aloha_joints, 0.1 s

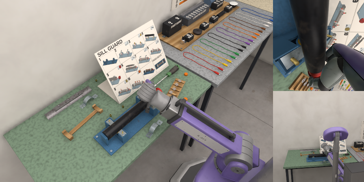R joints -20 118 28 -48 -102 -20, 522 6 62, -26 -76 -59, 94 -6 -34, 22, tips 17 15 122, 15 72 123, 7 33 70, -8 29 63, -17 31 56. Torso joints 345. Base. Camera 96 629 929, 45 -48 -75, -75 -66 -2
[-0.350, 2.051, 0.028, -0.840, -1.784, -0.346, 0.23, 0.017, 0.015, 0.122, 0.015, 0.072, 0.123, 0.007, 0.033, 0.070, -0.008, 0.029, 0.063, -0.017, 0.031, 0.056, 0.345, 0.000, 0.000, 0.000]

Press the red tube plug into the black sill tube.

[-0.356, 2.050, 0.031, -0.834, -1.792, -0.329, 0.07, 0.017, 0.036, 0.117, 0.017, 0.051, 0.119, 0.007, 0.033, 0.070, -0.008, 0.029, 0.063, -0.017, 0.031, 0.056, 0.345, 0.000, 0.000, 0.000]
